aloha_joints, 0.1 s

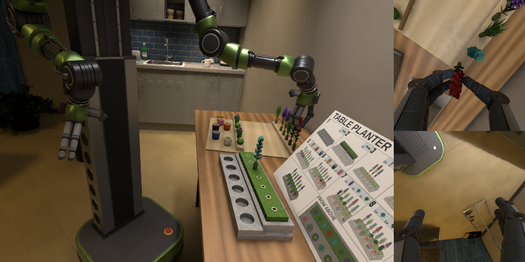R joints -2 -41 117 1 -107 34, 138 -266 119, 7 -35 -93, 89 -40 22, 126, tips 0 -75 146, 12 74 147, -12 74 147. L joints 19 22 64 -33 -60 -124, 591 455 148, -1 0 -100, 41 91 0, 15, tips 0 14 145, 12 -18 146, -12 -18 146. Torso joints 828. Base. Camera 796 -467 453, -58 71 -40, 75 65 6
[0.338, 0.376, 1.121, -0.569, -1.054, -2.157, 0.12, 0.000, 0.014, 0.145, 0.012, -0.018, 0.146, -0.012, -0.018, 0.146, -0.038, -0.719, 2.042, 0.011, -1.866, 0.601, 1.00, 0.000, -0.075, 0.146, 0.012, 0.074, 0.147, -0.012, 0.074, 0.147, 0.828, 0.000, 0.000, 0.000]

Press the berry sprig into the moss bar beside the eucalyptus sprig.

[0.339, 0.364, 1.203, -0.550, -1.112, -2.201, 0.00, 0.000, -0.007, 0.134, 0.012, 0.000, 0.139, -0.012, 0.000, 0.139, -0.038, -0.719, 2.042, 0.011, -1.866, 0.601, 1.00, 0.000, -0.075, 0.146, 0.012, 0.074, 0.147, -0.012, 0.074, 0.147, 0.828, 0.000, 0.000, 0.000]
